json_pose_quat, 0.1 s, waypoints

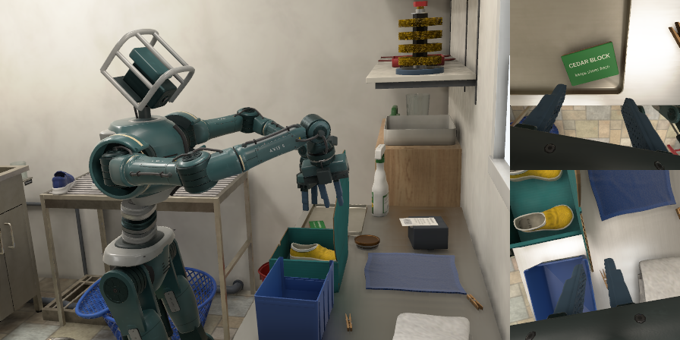R 627 -190 1166, 16 25 -95, 99 1 17, 25. L 471 361 981, -1 1 -100, -24 -97 -1, 70. Base. Camera 805 -1575 1598, -26 94 -24, 97 25 -6
{"right": {"position": [0.627, -0.190, 1.166], "rotation": [0.031, -0.687, -0.710, -0.149], "gripper": 0.025}, "left": {"position": [0.471, 0.361, 0.981], "rotation": [0.004, -0.993, 0.120, 0.005], "gripper": 0.070}, "base": [0.000, 0.000, 0.000]}

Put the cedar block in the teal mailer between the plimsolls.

{"right": {"position": [0.628, -0.190, 1.165], "rotation": [0.028, -0.686, -0.711, -0.149]}, "left": {"position": [0.483, 0.359, 0.967], "rotation": [0.003, -0.934, 0.358, 0.007]}}
